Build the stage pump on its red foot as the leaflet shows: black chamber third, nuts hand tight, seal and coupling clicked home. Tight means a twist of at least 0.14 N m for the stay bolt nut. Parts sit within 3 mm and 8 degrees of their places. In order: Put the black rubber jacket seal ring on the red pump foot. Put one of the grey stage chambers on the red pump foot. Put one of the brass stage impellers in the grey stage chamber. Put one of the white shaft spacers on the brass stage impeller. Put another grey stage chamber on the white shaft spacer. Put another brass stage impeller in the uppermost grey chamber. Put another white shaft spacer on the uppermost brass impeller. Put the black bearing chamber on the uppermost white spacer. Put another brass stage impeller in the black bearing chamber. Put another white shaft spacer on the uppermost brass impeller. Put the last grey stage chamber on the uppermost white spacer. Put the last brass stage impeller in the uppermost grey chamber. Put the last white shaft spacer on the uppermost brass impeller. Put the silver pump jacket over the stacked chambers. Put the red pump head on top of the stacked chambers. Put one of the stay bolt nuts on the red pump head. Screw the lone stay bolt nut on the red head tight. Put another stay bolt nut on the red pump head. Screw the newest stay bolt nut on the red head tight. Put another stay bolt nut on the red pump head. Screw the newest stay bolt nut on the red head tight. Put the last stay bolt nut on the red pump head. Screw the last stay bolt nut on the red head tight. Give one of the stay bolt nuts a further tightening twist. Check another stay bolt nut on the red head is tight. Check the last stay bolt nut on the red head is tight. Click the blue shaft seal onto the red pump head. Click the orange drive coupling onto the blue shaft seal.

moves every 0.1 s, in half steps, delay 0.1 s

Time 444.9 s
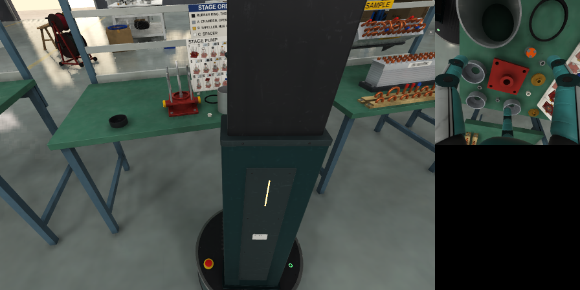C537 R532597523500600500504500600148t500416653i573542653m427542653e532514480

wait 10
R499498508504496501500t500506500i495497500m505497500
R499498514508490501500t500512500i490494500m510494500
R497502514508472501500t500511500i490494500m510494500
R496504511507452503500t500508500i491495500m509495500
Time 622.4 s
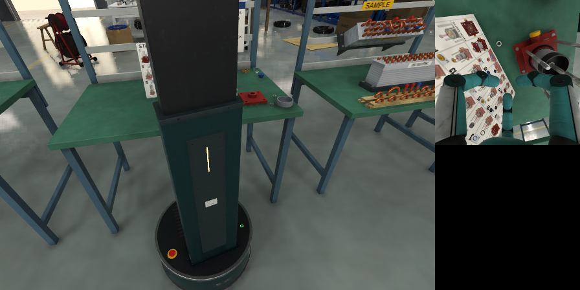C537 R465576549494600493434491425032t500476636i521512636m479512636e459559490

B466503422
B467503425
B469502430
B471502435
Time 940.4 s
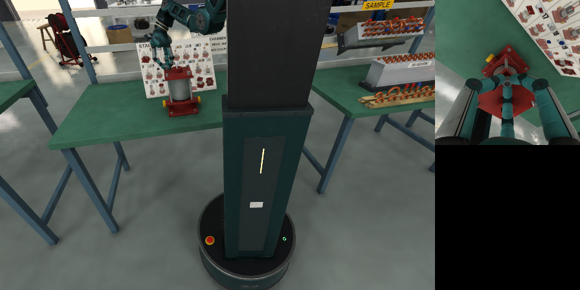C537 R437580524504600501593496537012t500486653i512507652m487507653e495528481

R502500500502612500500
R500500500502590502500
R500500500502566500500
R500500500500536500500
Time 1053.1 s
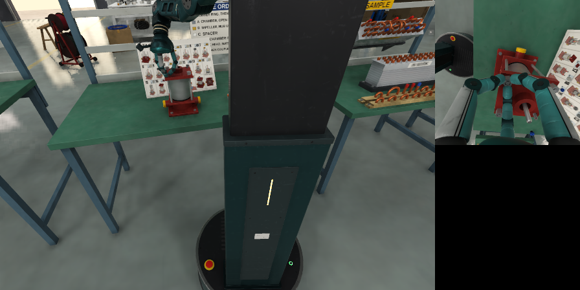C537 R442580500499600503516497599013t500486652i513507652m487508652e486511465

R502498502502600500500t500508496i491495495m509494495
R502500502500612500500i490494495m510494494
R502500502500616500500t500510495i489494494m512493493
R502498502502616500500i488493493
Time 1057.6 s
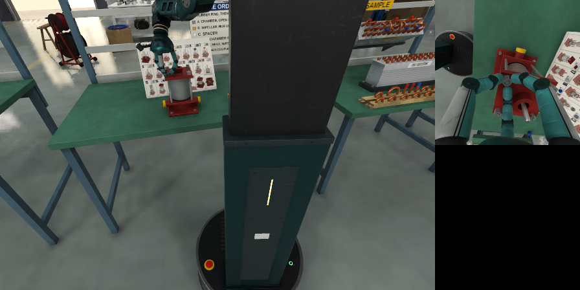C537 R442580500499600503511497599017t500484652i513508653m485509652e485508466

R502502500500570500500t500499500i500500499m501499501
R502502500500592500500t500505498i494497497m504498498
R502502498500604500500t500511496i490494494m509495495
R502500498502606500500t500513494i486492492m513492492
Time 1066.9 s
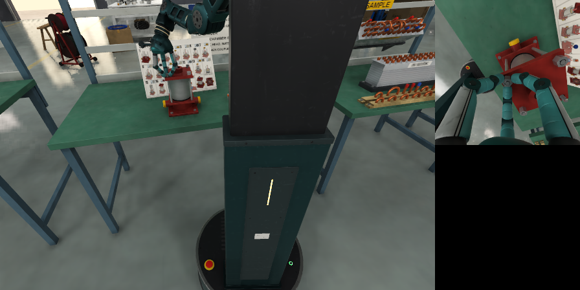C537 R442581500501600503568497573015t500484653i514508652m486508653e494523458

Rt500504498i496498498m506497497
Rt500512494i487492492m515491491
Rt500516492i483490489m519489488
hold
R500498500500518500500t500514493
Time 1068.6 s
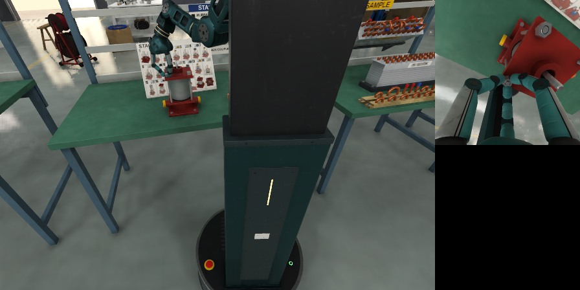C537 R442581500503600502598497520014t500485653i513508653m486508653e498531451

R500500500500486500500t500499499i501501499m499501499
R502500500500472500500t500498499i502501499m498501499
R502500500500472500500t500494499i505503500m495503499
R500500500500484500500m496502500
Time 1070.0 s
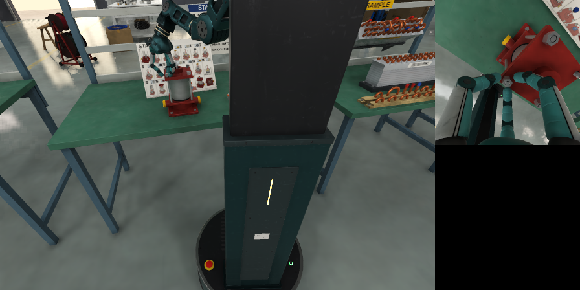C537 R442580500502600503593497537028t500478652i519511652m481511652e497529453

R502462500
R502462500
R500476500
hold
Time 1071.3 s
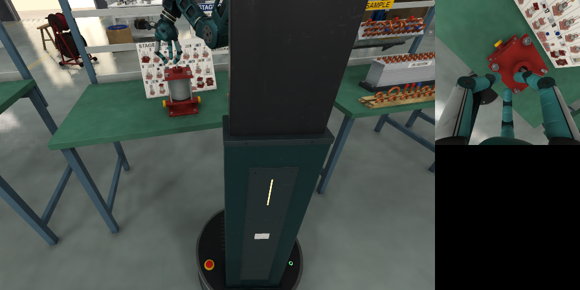C537 R450566503492597523581493559028t500478652i519511652m480511652e502532451

R578502529557434501500
R575516533556436494500
R571526536554436484500
R569530535554434476500
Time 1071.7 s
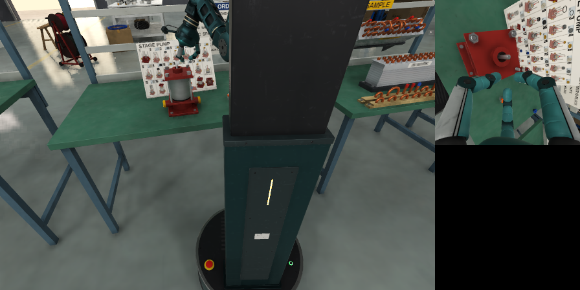C537 R466567510474582552546463581028t500478652i519511652m480511653e514541442

R565530531549434469500
R564526526544434464500
R565520525539434456500
R565514523533434453500
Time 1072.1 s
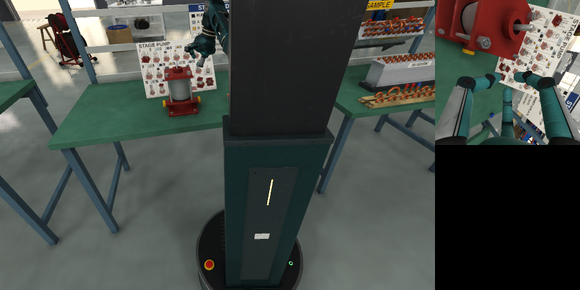C537 R480572517464569562494432573028t500478652i519511652m480511653e521544437

R563506520526432450500
R566502519522432447500
R568498519518432446500
R570494517514430448500
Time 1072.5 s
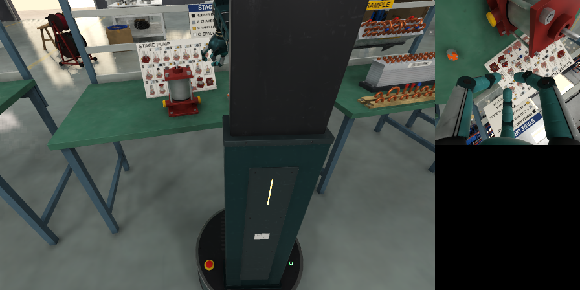C537 R494574520459572556439433543028t500478652i519511652m480511653e523544437

R570490517509428451500
R572490516505426452500
R572488516503426454500
R573488514500424457500
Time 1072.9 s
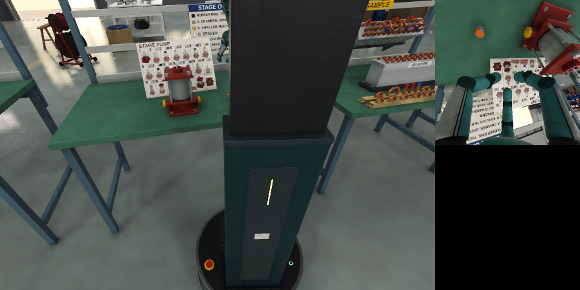C537 R509572523462584538409459498028t500478652i519511652m480511653e525543440

R575486512497422461500
R575486512497422465500
R571486511494424468500
R561486510493430474500
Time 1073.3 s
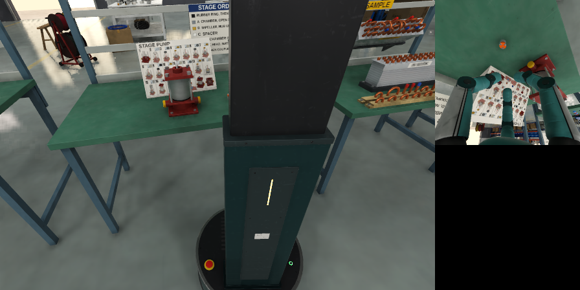C537 R525570525470594516417483447028t500478652i519511652m480511653e529541446

R546490507495448483500
R530494504498466489500
R514496501499484494500
hold
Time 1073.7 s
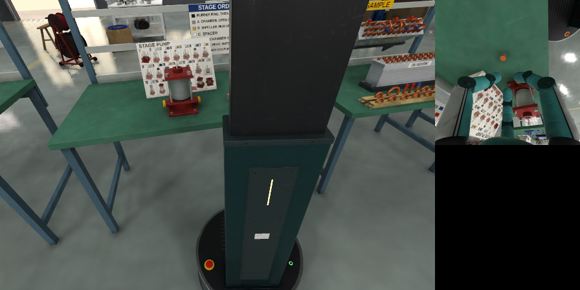C537 R534568526478598503438489422028t500478652i519511652m480511653e533538451

hold
R498502500500500500500
B501500501
B508500509
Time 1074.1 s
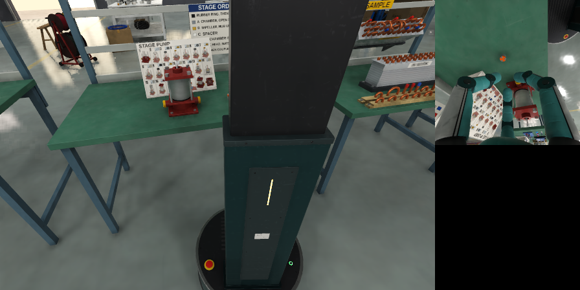C537 R534568526479598503438489422028t500478652i519511652m480511653e533538451

R500500500 B520500524
B534501541
R496506509 B546502555
B555503565
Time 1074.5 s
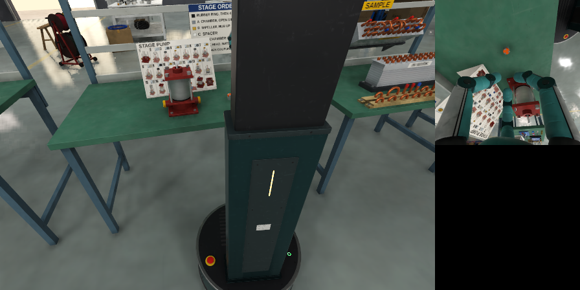C537 R523567534478598502445490417028t500478652i519511652m480511653e529538458

R495504507 B560504570
B560504570
R496498497 B556503565
B548503556
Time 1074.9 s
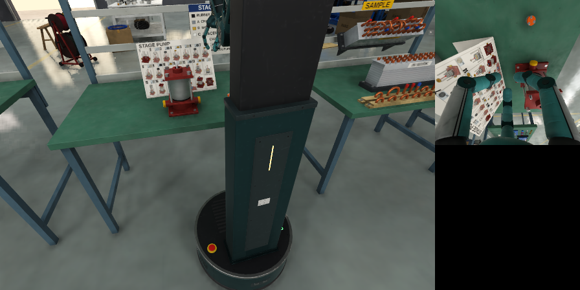C537 R491568556479598497463489408028t500478652i519511652m480511653e513538481

B537502544
B523501527
R507496495 B510501508
B508501492
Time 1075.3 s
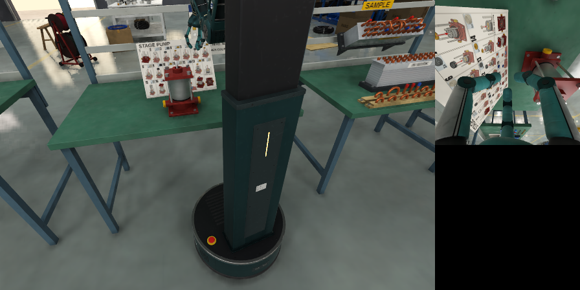C537 R471569565480598494474489404028t500478652i519511652m480511653e500538494

B514500475
R504500501 B525500459
B534499446
R497508514 B542498435
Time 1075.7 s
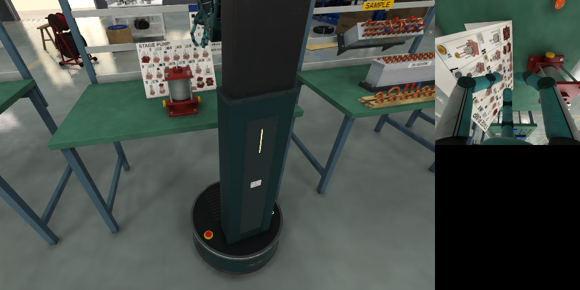C537 R480567573479598497466490406028t500478652i519511652m480511653e501538501

B547497427
B549497424
B547497425
B545497429
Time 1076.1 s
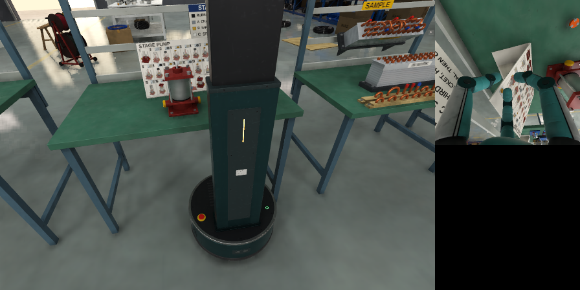C537 R503568599479598501448489416028t500478652i519511652m480511653e509538521

R502498498 B539498438
B532498450
B523499463
R497496495 B513499480
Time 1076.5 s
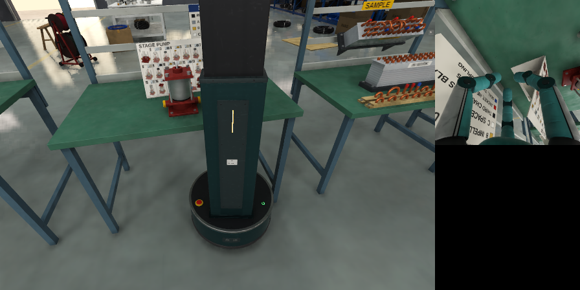C537 R526568615479598504434489426028t500478652i519511652m480511653e520538539

R497496493
R496496491
hold
hold
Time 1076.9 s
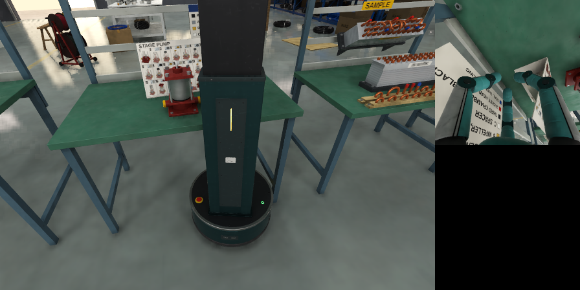C537 R529568616479598505432489427028t500478652i519511652m480511653e522538542

hold
hold
hold
hold
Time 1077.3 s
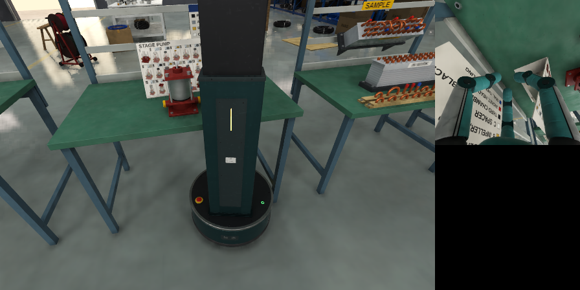C537 R529568616479598505433489427028t500478652i519511652m480511653e522538541

hold
hold
hold
R500508502e500506500
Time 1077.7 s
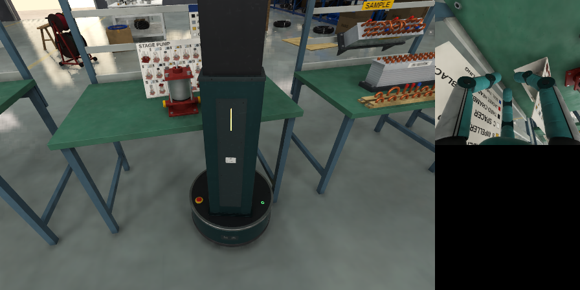C537 R529568616479598505433489427028t500478652i519511652m480511653e522538541

R500520500e500520500
R500532498e500534500
R500542498e500542500
R500552500e501546496
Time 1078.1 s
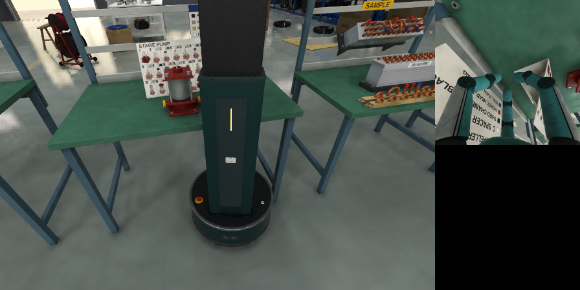C537 R529573616479598505433489427028t500478652i519511652m480511653e522542541

R500554502e501546496
R500546500e500544500
R500544500e500544500
R500544500e500544500
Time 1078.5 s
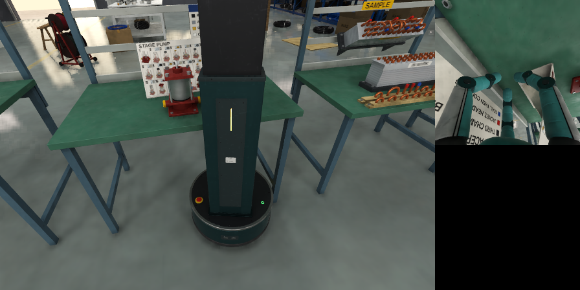C537 R529584616479598505433489427028t500478652i519511652m480511653e522552541

R500542500e500544500
R500542500e500544500
R500542500e500544500
R500544500e500544500
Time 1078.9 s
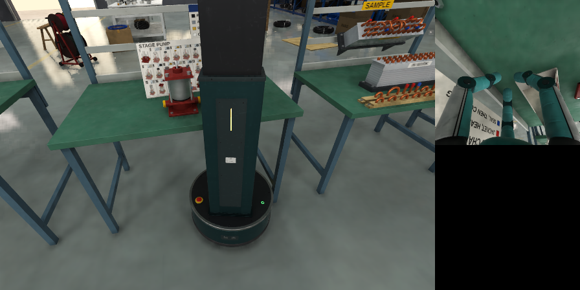C537 R529593616479598505433489427028t500478652i519511652m480511653e522561541

R500542500e500542500
R500540500e500540500
R500536500e500540502
R500526500e501538506
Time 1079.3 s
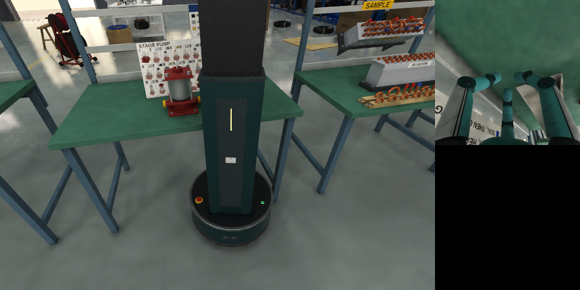C537 R529602616479598505433489427028t500478652i519511652m480511653e522570541

R500512500
hold
hold
hold
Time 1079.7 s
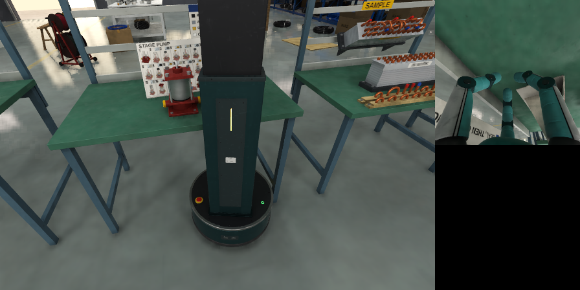C537 R529604616479598505433489427028t500478652i519511652m480511653e522575542

hold
R514504511500502498500
R532506522503504496500
R559508542505506493500
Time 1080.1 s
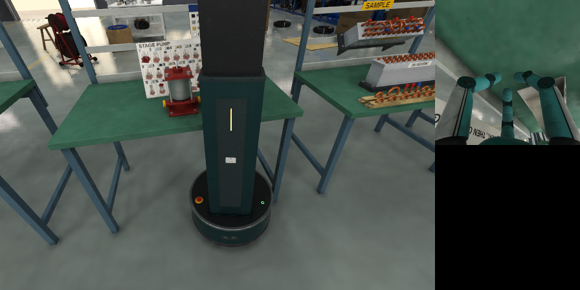C537 R531605617480598505432490428028t500478652i519511652m480511653e522575542

R583510558510508490500
R600512572511510486500
R608514575513512486500
R604514573513510486500
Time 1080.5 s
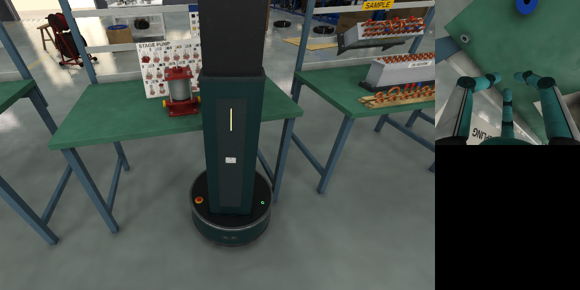C537 R549607630488599512427499431028t500478652i519511652m480511653e527570548

R596514565513510486500
R570514548510506490500
R541514528507504493500
R518508512
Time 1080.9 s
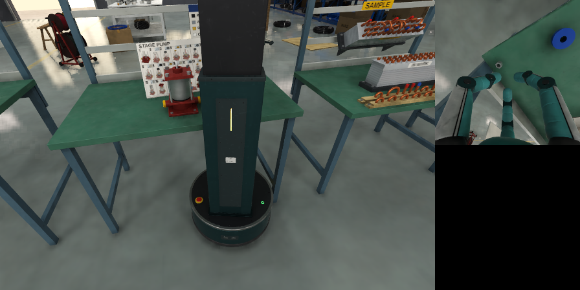C537 R567611642496598519424509436028t500478652i519511652m480511653e535562557

hold
hold
R500500500
hold
R501500504500504502500
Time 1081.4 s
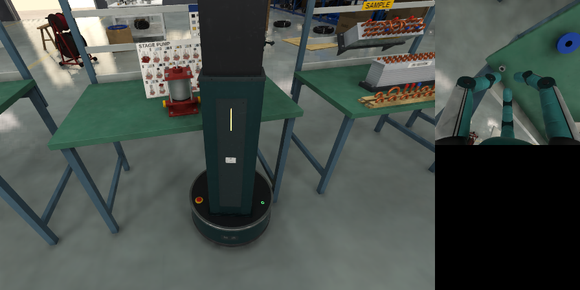C537 R568611643497598520424511436028t500478652i519511652m480511653e536561557

R503504505500508502500
R507514505499514504500
R507526503499514506500
R508528501499504504500
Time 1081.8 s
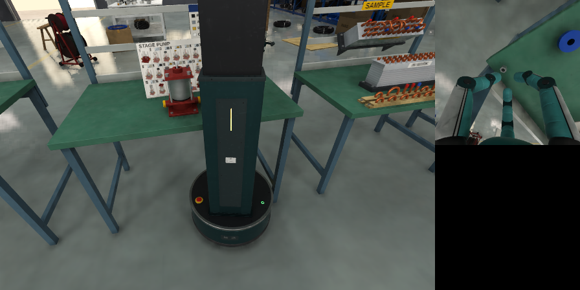C537 R569612644497598520420509441028t500478652i519511652m480511653e536559559

R504528501502492502500
R498518512502488500500
R491510527501488496500
R487504534501490496500
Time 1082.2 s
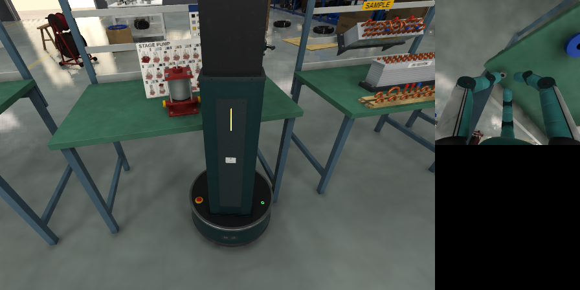C537 R570618645494598520421508439028t500478652i519511652m480511653e537558560

R488506528499494496500
R493504517
hold
hold
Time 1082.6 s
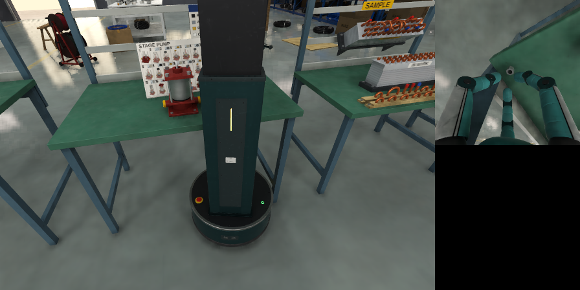C537 R567619650496598519424509435028t500478652i519511652m480511653e537551566

hold
R502506498
R502512498
R502510500
